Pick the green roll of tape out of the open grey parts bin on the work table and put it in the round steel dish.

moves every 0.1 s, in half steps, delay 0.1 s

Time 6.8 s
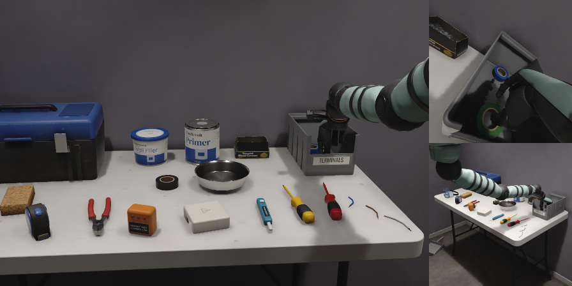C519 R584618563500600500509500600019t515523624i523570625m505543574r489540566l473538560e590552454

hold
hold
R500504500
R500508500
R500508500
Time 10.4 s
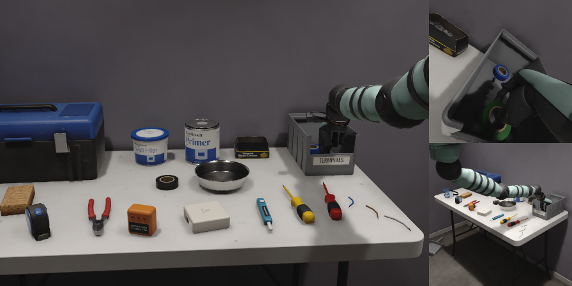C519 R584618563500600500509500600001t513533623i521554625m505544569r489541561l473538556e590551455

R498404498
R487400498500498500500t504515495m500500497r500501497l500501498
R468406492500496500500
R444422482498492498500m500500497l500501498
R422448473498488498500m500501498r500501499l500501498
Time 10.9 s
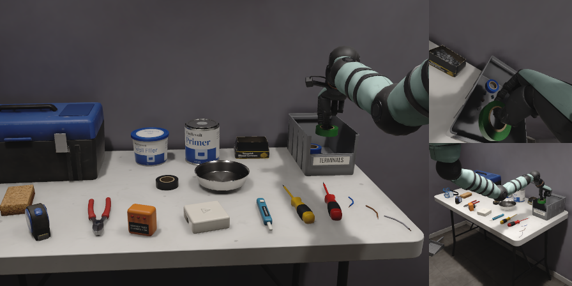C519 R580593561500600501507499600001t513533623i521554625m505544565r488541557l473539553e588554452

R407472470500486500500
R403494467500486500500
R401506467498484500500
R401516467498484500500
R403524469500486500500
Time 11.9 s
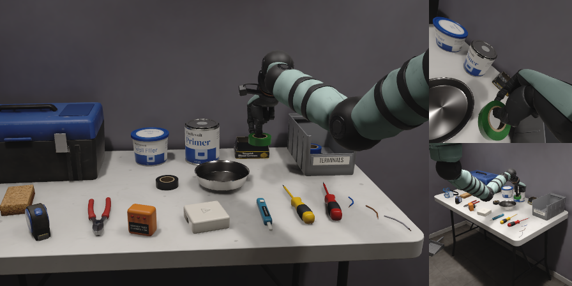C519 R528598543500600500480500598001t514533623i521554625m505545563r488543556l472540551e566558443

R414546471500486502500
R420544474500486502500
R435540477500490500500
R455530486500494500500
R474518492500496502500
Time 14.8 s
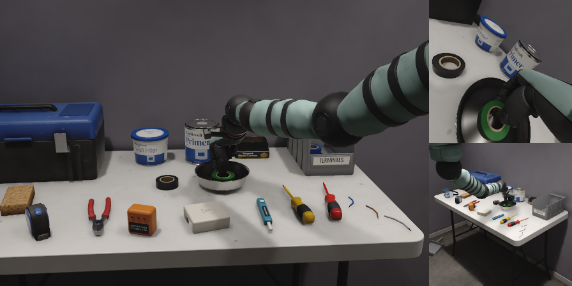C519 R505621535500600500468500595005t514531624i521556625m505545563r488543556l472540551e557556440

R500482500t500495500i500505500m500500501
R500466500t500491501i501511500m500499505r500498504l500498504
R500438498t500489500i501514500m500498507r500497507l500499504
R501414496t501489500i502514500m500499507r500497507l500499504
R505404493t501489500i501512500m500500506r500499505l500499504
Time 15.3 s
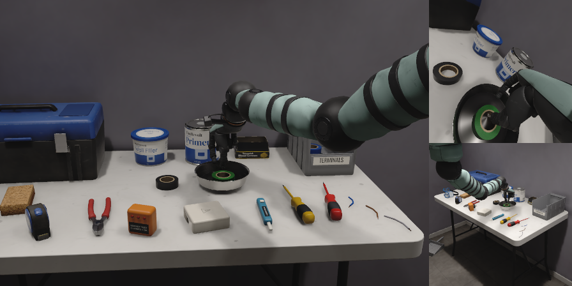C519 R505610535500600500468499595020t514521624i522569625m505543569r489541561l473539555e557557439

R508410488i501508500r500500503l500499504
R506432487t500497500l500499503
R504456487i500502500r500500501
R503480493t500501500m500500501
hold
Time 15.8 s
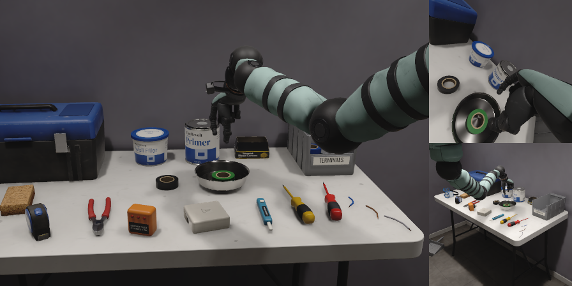C519 R507592532499600500468499595034t515512624i523579625m505543574r489540566l473538559e556558437

hold
R500500500
hold
hold
hold
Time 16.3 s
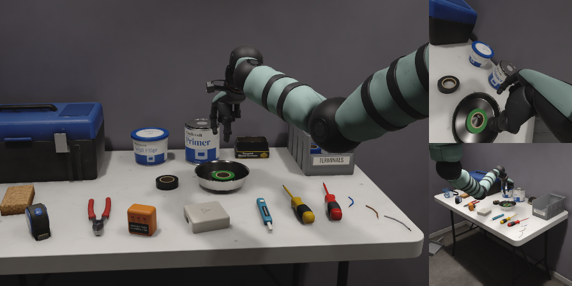C519 R507592532500600500468500595033t515513624i523579625m505543574r489540566l473538559e556557437

hold
hold
hold
hold
hold
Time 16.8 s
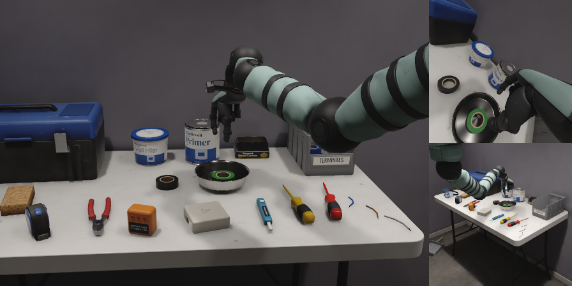C519 R507592532500600500468500595033t515513624i523579625m505543574r489540566l473538559e555557437

done
